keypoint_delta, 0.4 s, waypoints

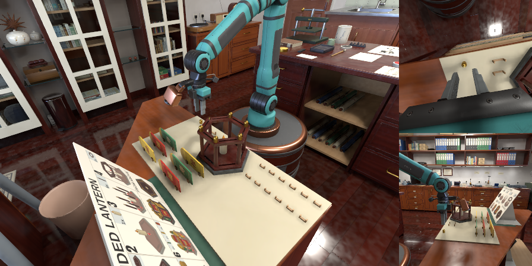R -22 461 822, 0 100 -1, 63 -1 -77, 32. Base. Camera 546, -3 58 81, 100 5 0

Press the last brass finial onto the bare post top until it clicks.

R500524505500500502500500502 B500500500
